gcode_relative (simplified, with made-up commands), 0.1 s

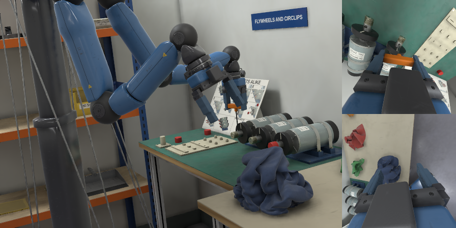R 506 -306 330, 43 -9 -90, -65 -72 -24, 94. L 494 447 197, 1 -1 -100, -81 59 -1, 75. Camera 595 -1547 562, -19 97 -18, 98 17 -11

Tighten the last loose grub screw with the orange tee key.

T2 G91 G1 X0.0 Y0.0 Z0.0 A0.0 B0.0 C-1.1 S65.2
